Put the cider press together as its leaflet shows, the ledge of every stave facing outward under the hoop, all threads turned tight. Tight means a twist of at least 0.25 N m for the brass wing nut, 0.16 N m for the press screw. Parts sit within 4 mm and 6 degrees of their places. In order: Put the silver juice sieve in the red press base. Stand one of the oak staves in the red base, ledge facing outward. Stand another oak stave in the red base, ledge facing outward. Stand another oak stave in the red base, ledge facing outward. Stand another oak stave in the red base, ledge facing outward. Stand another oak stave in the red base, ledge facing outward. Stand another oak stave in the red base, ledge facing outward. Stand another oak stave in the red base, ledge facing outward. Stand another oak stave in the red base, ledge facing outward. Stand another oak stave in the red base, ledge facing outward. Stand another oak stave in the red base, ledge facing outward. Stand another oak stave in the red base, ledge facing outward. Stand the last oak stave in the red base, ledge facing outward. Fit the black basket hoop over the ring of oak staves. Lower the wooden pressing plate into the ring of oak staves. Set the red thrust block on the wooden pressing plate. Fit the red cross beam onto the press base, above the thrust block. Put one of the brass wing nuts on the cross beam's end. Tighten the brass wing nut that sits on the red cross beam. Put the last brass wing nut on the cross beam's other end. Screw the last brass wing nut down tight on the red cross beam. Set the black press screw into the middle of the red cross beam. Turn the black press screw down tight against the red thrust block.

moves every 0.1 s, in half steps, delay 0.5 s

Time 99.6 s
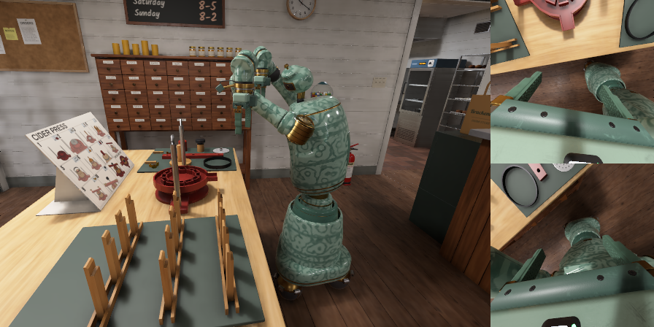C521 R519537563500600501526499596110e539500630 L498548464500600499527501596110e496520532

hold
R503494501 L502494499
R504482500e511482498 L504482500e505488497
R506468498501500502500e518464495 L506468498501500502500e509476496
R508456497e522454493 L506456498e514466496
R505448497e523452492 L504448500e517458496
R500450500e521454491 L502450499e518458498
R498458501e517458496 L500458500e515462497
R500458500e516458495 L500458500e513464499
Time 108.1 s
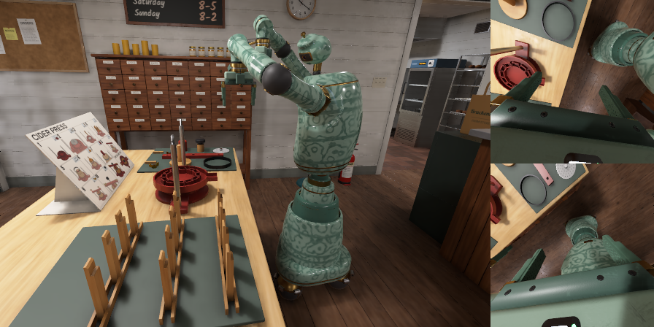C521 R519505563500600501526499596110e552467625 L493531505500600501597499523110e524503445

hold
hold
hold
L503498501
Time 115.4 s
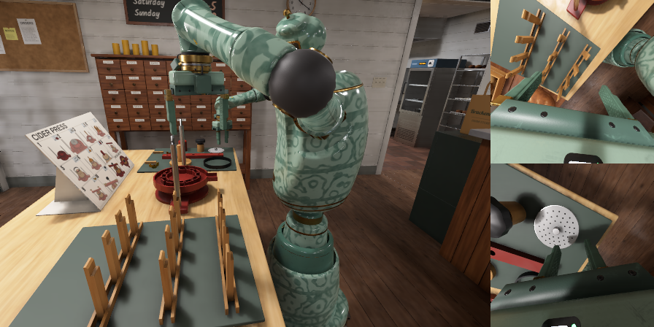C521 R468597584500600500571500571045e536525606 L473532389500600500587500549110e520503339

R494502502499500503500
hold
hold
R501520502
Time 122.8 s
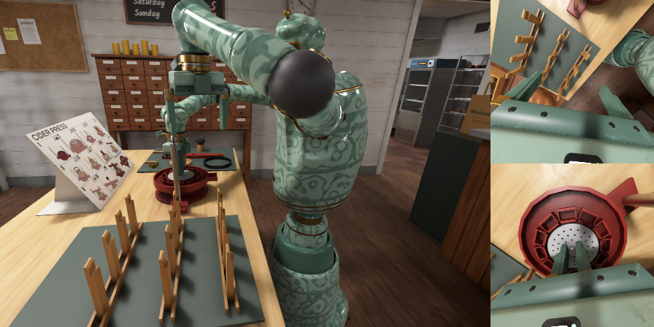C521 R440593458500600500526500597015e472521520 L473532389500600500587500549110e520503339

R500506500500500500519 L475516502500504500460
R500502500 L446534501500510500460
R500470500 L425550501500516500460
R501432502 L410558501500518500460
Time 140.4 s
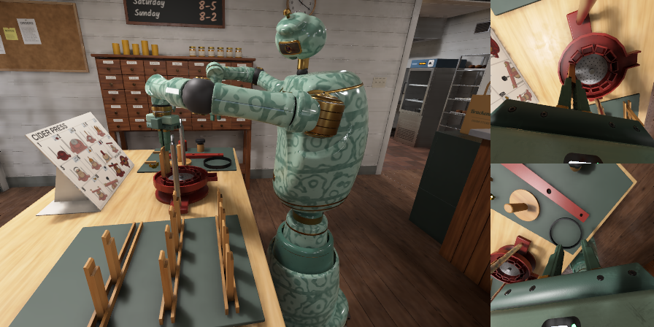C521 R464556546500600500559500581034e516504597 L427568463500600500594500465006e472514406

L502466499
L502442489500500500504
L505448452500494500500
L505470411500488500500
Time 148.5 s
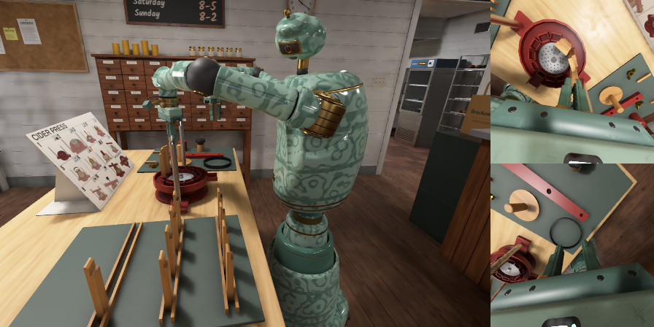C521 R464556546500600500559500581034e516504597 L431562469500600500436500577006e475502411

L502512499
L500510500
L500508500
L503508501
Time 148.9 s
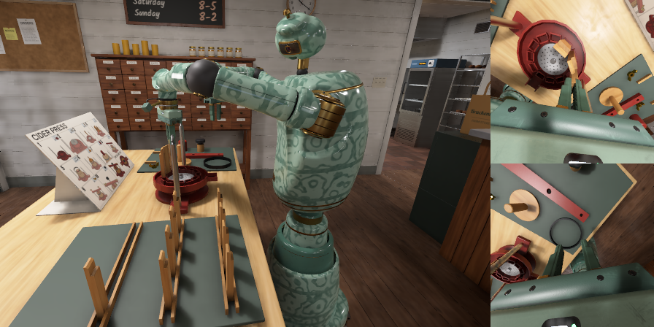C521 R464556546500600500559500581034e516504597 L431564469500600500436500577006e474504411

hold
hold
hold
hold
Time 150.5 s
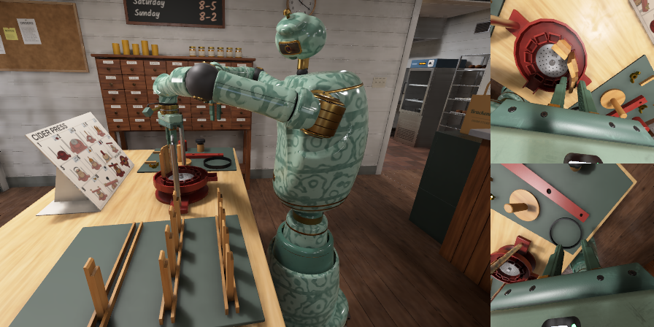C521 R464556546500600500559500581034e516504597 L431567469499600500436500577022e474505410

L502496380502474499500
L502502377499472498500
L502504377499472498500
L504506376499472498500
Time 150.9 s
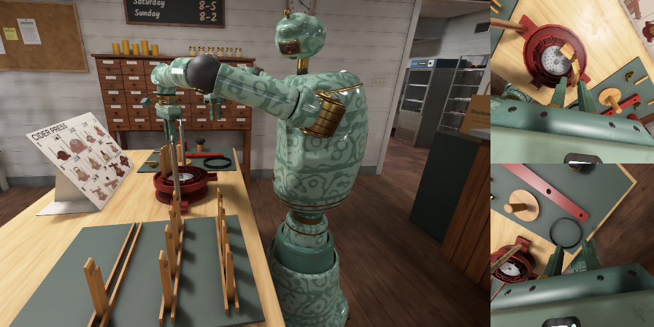C521 R464556546500600499559501581034e516504597 L431558462499600500432499573022e476499404

L504508374500474500500
L504508374500474500504
L505506375499472498500
L507506377497472499500
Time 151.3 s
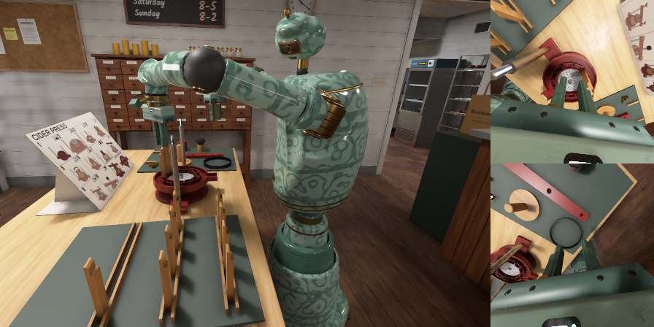C521 R464556546500600499559500581034e516504597 L431557435499600501418499558022e481499382

L507508377497472499500
L507508377499472498500
L507508377500472500500
L505508375500472500500
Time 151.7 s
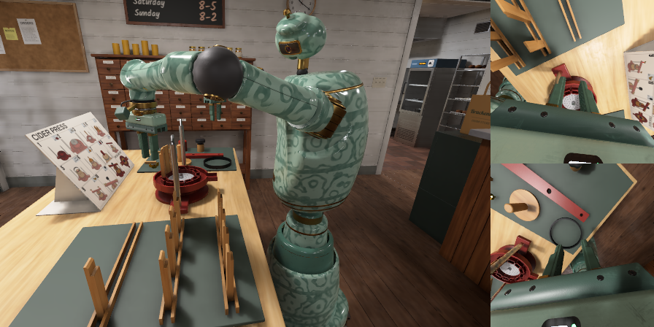C521 R464556546500600500559500581034e516504597 L432559408500600501408499540026e490500364

L505508375497474499500
L505508378497474499500
L505508378500472500500
L507508377500472500500
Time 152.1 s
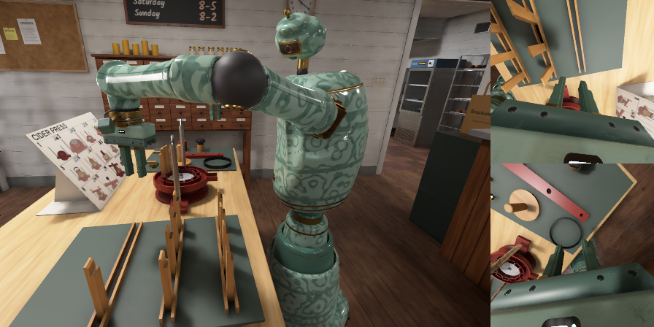C521 R464556546500600500559500581034e516504597 L433561380499600501402499519026e500503352

L507510377497472499500
L505522400497478499500
L503540438498486501500
L500540471
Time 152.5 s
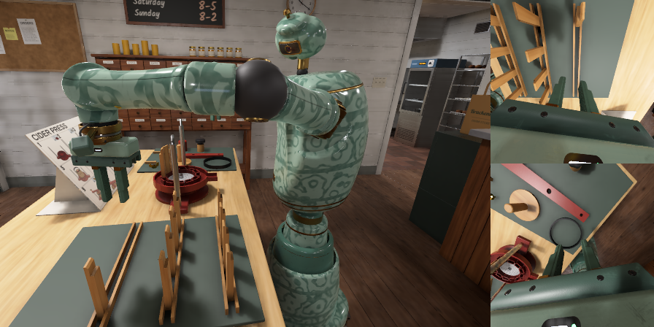C521 R464556546500600500559500581034e516504597 L433563353500600502400500498026e506507346

L499520491498498501500
L499502498
hold
hold
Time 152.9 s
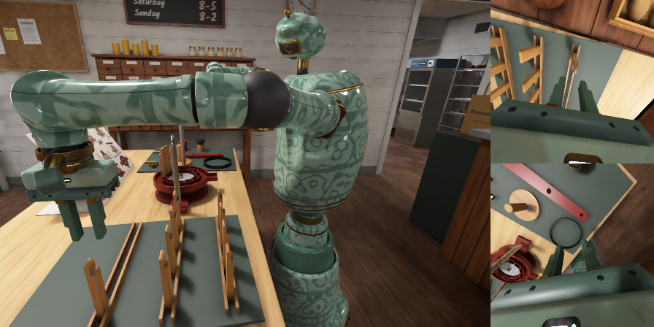C521 R464556546500600500559500581034e516504597 L435568332500600501402500482026e506511345

L500518500
L499538498
L499542498
L500536500
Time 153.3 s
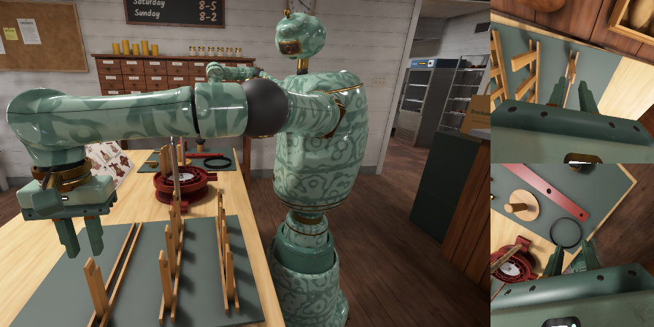C521 R464556546500600500559500581034e516504597 L434571330499600501402499481026e506512345

L501520502
hold
hold
L500500500499500498474
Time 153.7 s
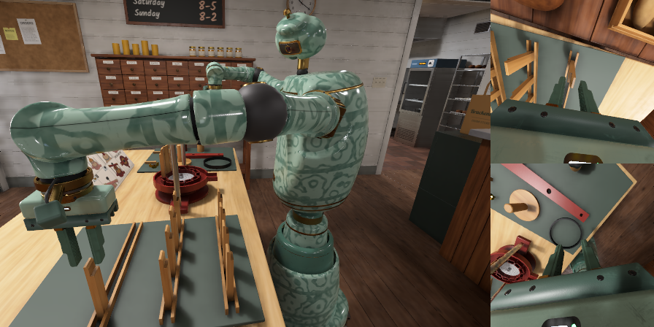C521 R464556546500600500559500581034e516504597 L434577330499600501402500481026e505515345

hold
hold
hold
hold
hold
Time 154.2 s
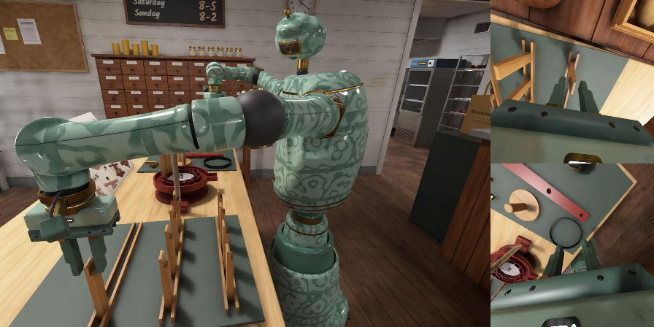C521 R464556546500600500559500581034e516504597 L434580330499600501402499481026e505516345

L503466501
L502432506500498500500
L501416531500490500500
L500418559500478500500
L500436588500468500500
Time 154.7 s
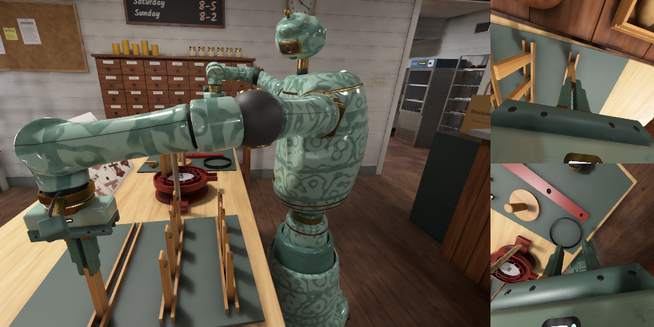C521 R464556546500600500559500581034e516504597 L434580330500600500402500481006e504516345

L499460610500462500500
L498480623500460500500e493482512
L498494627502460499500e483484518
L499500629502460499500e472492523
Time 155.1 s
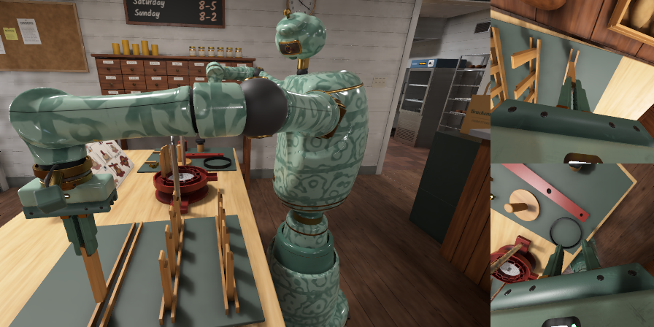C521 R464556546500600500559500581034e516504597 L434566335499600500403500475006e506509345

L498498630503458501500
L499500629503458501500
L499500629501460502500
L498500630501460502500
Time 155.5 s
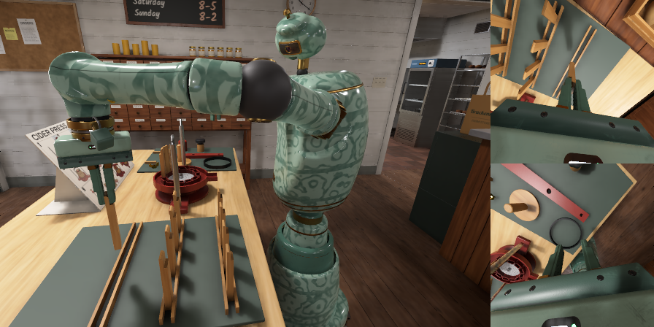C521 R464556546500600500559500581034e516504597 L434559359499600499414499449006e505505348

L498500630503460501500
L500502626502460499500
L499500617502464499500
L500500588503474501500
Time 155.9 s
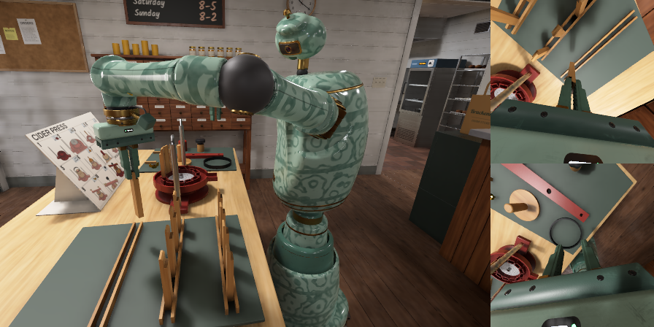C521 R464556546500600500559500581034e516504597 L433558391499600500437499422006e497504355

L503500560501482502500
L511500557501480502500
L518500572503476501500
L529500593502470499500
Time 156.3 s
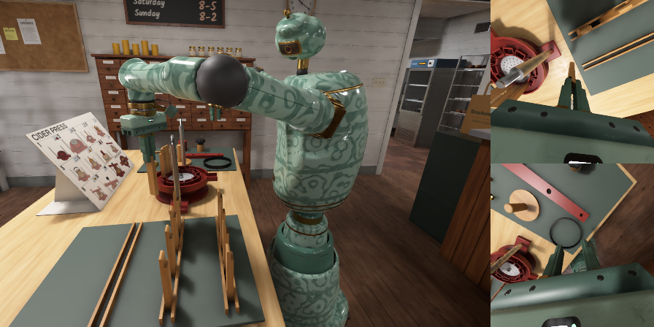C521 R464556546500600500559500581034e516504597 L433559415500600500460500409006e486503368

L538500611500464500500
L541498619500460500500
L537498617501462502500
L519504600503470501500
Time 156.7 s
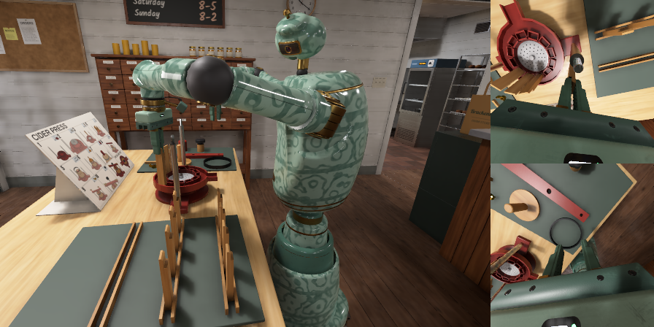C521 R464556546500600500559500581034e516504597 L435559430499600500476500403006e482504376

L494508580502478499500
L473510558
L464510537501496502500
L478506517
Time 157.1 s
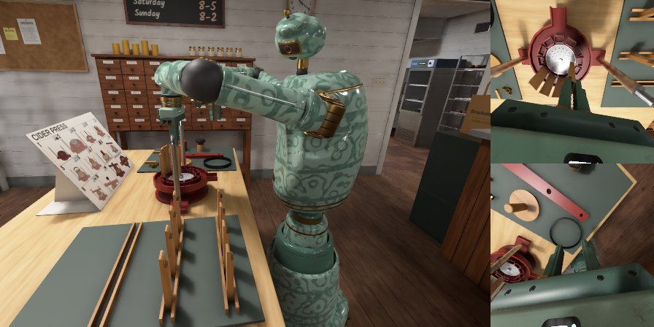C521 R464556546500600500559500581034e516504597 L443559455499600500503500400006e476504392

L492502503
hold
hold
hold
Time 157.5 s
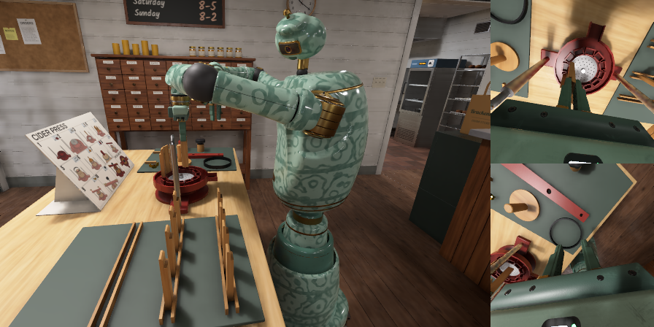C521 R464556546500600500559500581034e516504597 L440561471500600500517500401006e474506407

hold
hold
L499498498
hold
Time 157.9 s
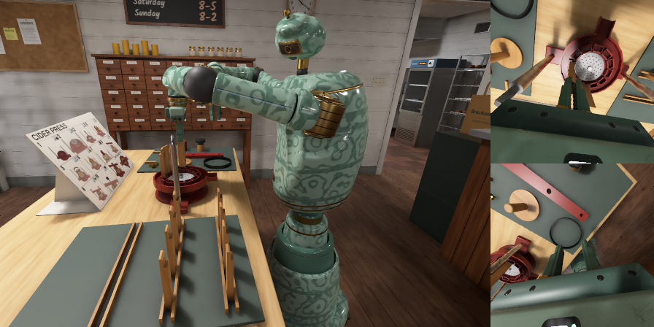C521 R464556546500600500559500581034e516504597 L438561472499600501517501401006e474507408

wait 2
L503502501
L503506501
L503508501
L503508501
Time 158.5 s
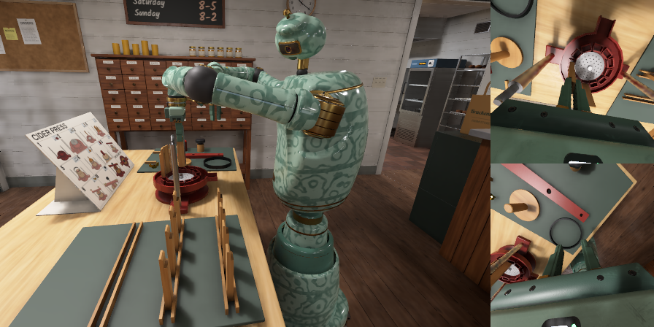C521 R464556546500600500559500581034e516504597 L438561472499600501517501401006e474507408

L503508501
L503510501
L502510499
L502510499
L500508500
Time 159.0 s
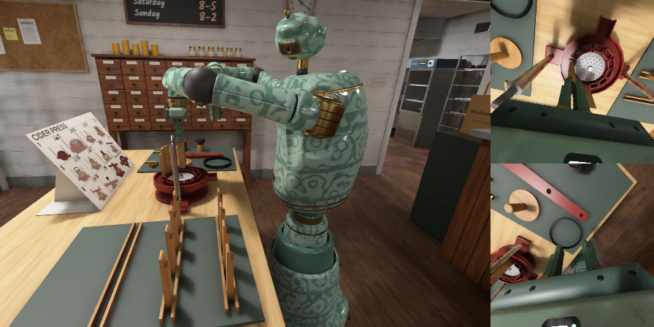C521 R464556546500600500559500581034e516504597 L438563472499600501517501401006e473508408

L501508502
L501510502
L502510499
L502506499
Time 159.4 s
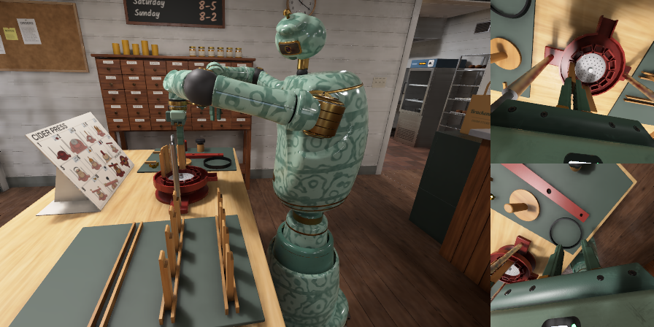C521 R464556546500600500559500581034e516504597 L439565472499600501517501401006e473509407

hold
L501500502
hold
hold
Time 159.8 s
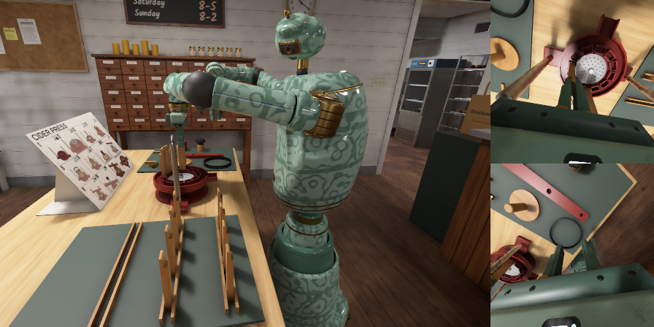C521 R464556546500600500559500581034e516504597 L439567472499600500517500401006e473510408

L502500499502500499516
hold
hold
hold
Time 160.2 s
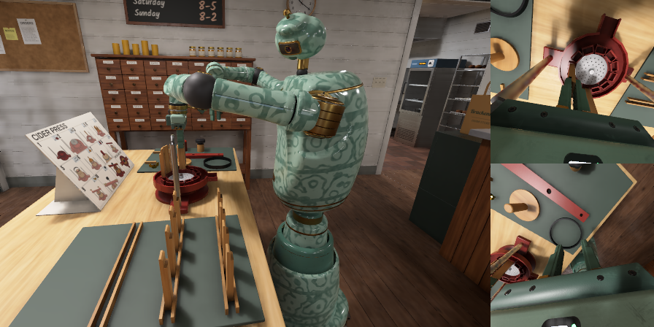C521 R464556546500600500559500581034e516504597 L438568472499600500517500401006e473511408

L500482500
L502454499
L511444481498512501500
L530456447498532501500
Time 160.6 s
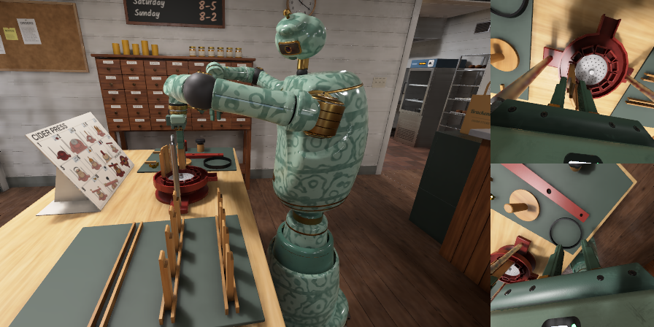C521 R464556546500600500559500581034e516504597 L439568472499600501517501401022e473511407

L544474417500548500500
L552492400500556500500
L557502397499560498500
L557504397498562497500
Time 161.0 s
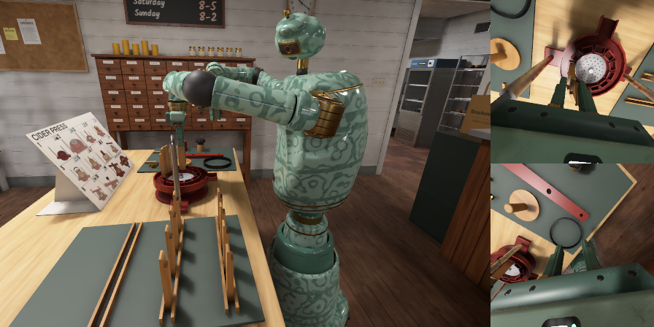C521 R464556546500600500559500581034e516504597 L439562472499600501516501401022e474506406

L553504402499560498500
L549504409499554498500
L538504430497540499500
L522502457497524499500
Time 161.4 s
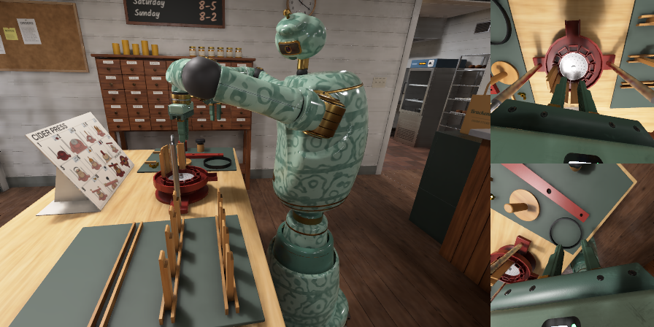C521 R464556546500600500559500581034e516504597 L448558453498600501479501402022e479502383

L511500469499518498500
L510500463499522498500
L508500457499524498500
L500500460499520498500
